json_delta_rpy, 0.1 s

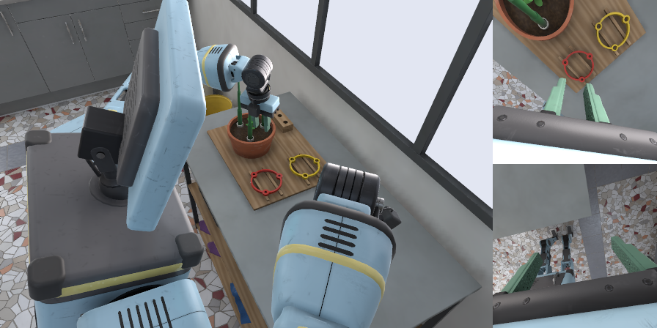R 345 -260 435, 0 0 -100, 0 -100 0, 110. L 517 303 276, 11 5 -99, 56 -83 2, 30. Base. Camera 119 -459 986, 28 63 -72, 91 -42 -1

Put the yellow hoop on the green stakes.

{"left": {"position": {"x": 9.0, "y": -1.9, "z": -13.3}, "rotation": {"roll": -0.7, "pitch": 0.4, "yaw": 4.0}}}
